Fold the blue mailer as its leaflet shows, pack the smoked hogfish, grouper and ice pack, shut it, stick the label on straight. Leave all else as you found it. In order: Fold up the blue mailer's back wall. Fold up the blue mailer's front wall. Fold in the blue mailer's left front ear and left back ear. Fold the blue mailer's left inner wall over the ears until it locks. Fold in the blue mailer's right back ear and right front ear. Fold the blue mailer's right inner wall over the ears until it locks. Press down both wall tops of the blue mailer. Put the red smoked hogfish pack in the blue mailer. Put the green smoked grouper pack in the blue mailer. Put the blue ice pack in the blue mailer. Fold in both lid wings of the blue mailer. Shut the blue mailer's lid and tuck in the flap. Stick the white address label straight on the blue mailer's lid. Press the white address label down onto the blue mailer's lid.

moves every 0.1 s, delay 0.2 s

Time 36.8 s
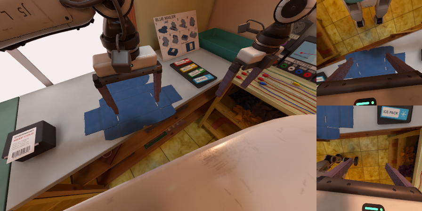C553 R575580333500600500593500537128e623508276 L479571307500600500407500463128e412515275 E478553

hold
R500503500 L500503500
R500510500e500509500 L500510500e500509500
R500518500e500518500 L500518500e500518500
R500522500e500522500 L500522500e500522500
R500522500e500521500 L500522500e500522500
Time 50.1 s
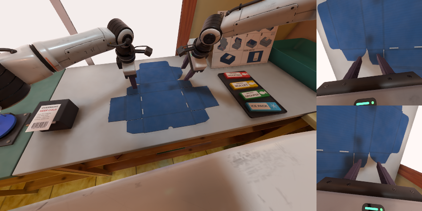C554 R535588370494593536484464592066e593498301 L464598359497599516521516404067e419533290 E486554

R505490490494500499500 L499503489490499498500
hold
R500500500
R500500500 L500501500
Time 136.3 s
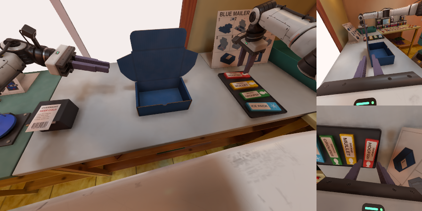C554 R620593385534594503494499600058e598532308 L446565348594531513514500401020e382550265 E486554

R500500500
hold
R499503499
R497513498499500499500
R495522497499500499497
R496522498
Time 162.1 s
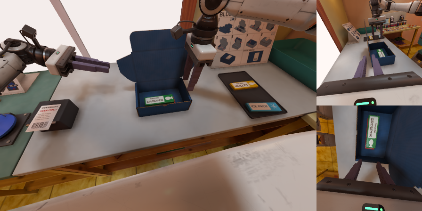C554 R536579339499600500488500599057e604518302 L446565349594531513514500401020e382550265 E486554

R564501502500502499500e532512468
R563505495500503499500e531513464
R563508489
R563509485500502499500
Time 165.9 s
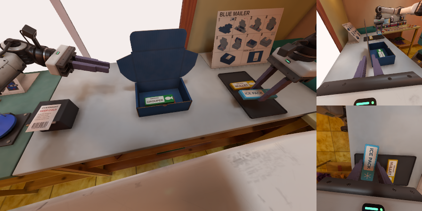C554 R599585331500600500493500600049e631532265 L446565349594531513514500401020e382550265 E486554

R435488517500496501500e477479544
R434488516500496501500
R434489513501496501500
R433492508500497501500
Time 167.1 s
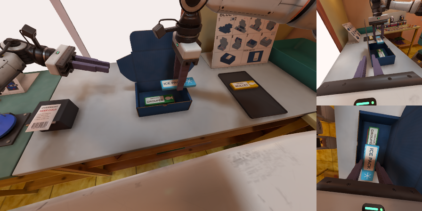C554 R510578335501600499484501599049e582514313 L446565349594531513514500401020e382550265 E486554

R482504498
R495502500
hold
hold
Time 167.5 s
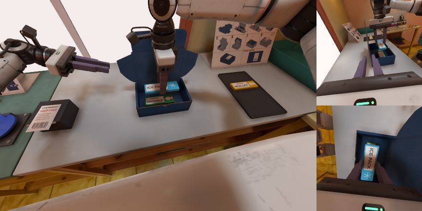C554 R500581334500600500484500599049e573513316 L446566349594531513514500401020e382550265 E486554

hold
hold
R497512499
R494526497500499500500
R495533497
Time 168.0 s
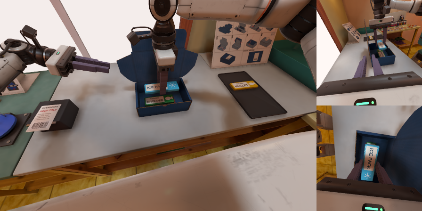C554 R500581334500600500484500599049e573515316 L446566349594531513514500401020e382550265 E486554

R498531499
R499525499
R500518499500500500508e499505501
R500509500
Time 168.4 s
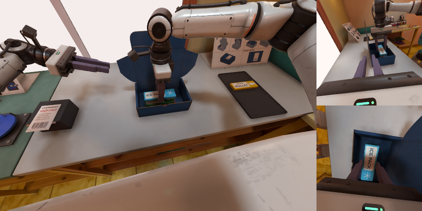C554 R498595333500600499484501599049e571521318 L446566349594531513514500401020e382550265 E486554

hold
hold
hold
hold
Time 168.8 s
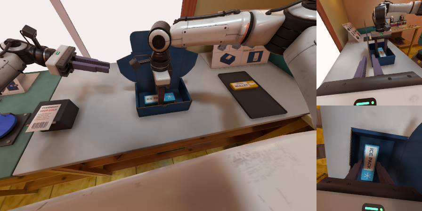C554 R498598333500600500483500599057e571521318 L446565349594531513514500401020e382550265 E486554

R502486500500500500495 L502500499501499500530
R506472500500500502500 L505500498502499500500
R516466501500500509500 L506500497502499500500
R527467503499500516500 L509500498502498501500
R537471505497500523500 L523501502
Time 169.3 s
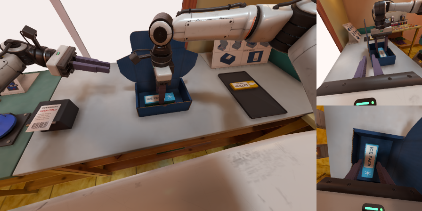C554 R500590333497600500483500599057e579518316 L447565348594531514514502401040e381551263 E486554

R542477505497500527500 L538503505
R545484507497500529500e570524448 L545505507
R547488509496500529500e558521444 L544505508
R547490510496500528500 L541505508
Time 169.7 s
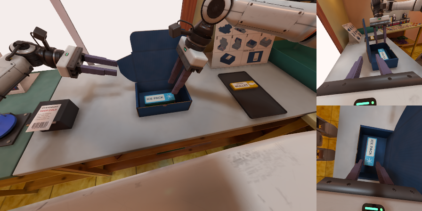C554 R517579335462592497484497599052e611526297 L459566349594531516516503401050e383553265 E486554

R547491511497500528500 L538504507
R542491516498500528500 L530503505
R535489523498500529500 L519502503500500500460
R525487534498499529500 L508501502500500499460
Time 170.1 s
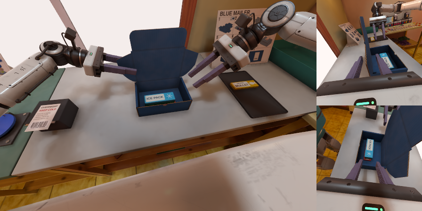C554 R537573340426567493486495599052e625533278 L477568352594531516516503401050e389554271 E486554

R515486543499500527500 L502500501500500499460
R502489549502502516500 L500500500500500500460
R493492551505505506500e474516533 L500500500501500500477
R488495550506507501500e474519528
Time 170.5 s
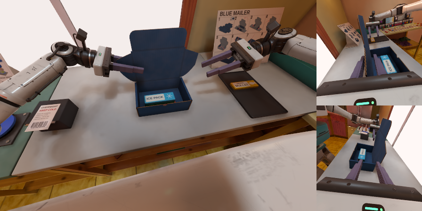C554 R548568356406532493490492599052e619538288 L480568353594531516516503401012e390554272 E486554

R485501545506508500500e477517522 L499500500500500500500
R475502524504505500500e487515510
R467502502e498513498
R476500495e502508495
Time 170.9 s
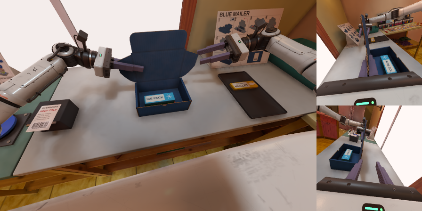C554 R543568375405530504499483599052e609546298 L480569353594531516516503401002e391554272 E486554

hold
hold
hold
R500501481498498500500e510503489
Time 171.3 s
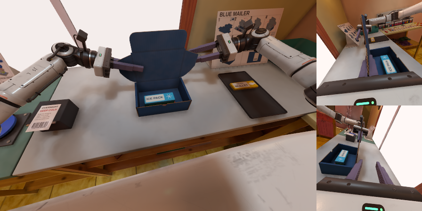C554 R535568374405530505500483598052e610548297 L480569353594531516516503401002e390554272 E486554

R499502464497496500500e518504480
R495502464496495499500
R487502471495494499500
R479502479495493500500
